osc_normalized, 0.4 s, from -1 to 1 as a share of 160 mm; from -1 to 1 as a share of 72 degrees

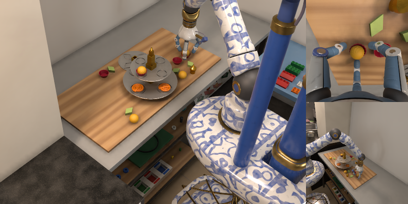R 526 -223 36, 0 0 -100, 43 90 0, 57, tips 0 -36 147, 34 20 147, -30 17 146. Base. Camera -419 944 1188, 50 -51 -71, -69 -72 4

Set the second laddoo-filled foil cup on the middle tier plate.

[-0.002, 0.002, -0.050, 0.000, 0.000, 0.000, 0.22, 0.000, 0.000, 0.000, -0.010, -0.005, -0.002, 0.000, 0.000, 0.000, 0.000, 0.000, 0.000]
